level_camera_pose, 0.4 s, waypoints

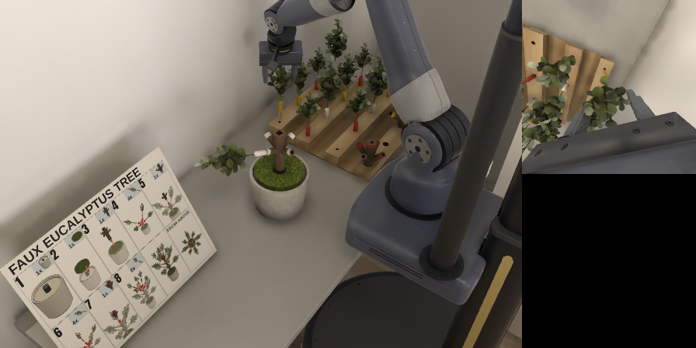R 45 981 1355, -1 97 22, -100 0 -3, 65. Base. Camera 1173, 0 71 71, 100 1 0
R511745589499597522400500497065 B500500500

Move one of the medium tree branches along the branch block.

R511747588499597523400500497055
